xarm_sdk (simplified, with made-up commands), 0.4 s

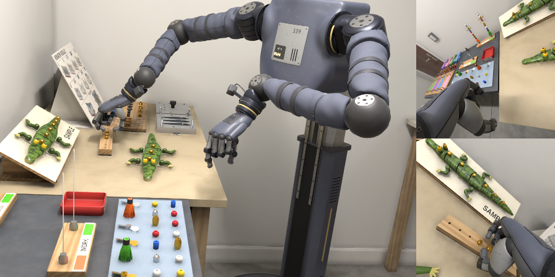R 499 -410 43, 3 -2 -100, 89 -45 4, 12, tips 17 28 106, 18 66 108, 7 44 74, -10 41 66, -22 39 60. L 420 100 103, 0 0 -100, -100 0 0, 34, tips 15 -13 124, 15 -80 125, 6 -43 74, -10 -41 66, -21 -39 60. Base. Camera 1177 1020 527, -58 -76 -29, -81 59 9
right.set_servo_cartesian([499.4, -410.3, 42.9, 177.8, 0.2, 63.2])
right.set_gripper_position(106)
right.move_thumb(17.3, 27.9, 106.5)
right.move_index(17.7, 65.9, 108.1)
right.move_middle(6.5, 43.7, 74.0)
right.move_ring(-10.2, 40.7, 66.3)
right.move_little(-21.6, 39.4, 59.7)
left.set_servo_cartesian([420.2, 99.6, 103.3, 179.9, 0.0, -89.9])
left.set_gripper_position(301)
left.move_thumb(15.3, -12.7, 124.2)
left.move_index(15.1, -80.2, 125.5)
left.move_middle(6.3, -43.2, 73.9)
left.move_ring(-9.8, -40.6, 66.2)
left.move_little(-21.1, -39.0, 59.5)
base.move(0.0, 0.0, 0.0)

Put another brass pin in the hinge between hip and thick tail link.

right.set_servo_cartesian([508.8, -410.8, 28.2, 177.8, 0.2, 63.2])
right.set_gripper_position(109)
right.move_thumb(17.1, 27.4, 106.4)
right.move_index(17.6, 65.1, 108.1)
right.move_middle(6.5, 43.8, 74.1)
right.move_ring(-10.3, 40.7, 65.8)
right.move_little(-21.3, 39.4, 59.8)
left.set_servo_cartesian([420.4, 99.6, 103.2, 179.9, 0.0, -89.9])
left.move_thumb(15.0, -12.5, 124.1)
left.move_index(14.7, -80.4, 125.4)
left.move_middle(6.3, -43.7, 73.4)
left.move_ring(-9.9, -40.6, 65.7)
left.move_little(-21.5, -38.7, 59.0)
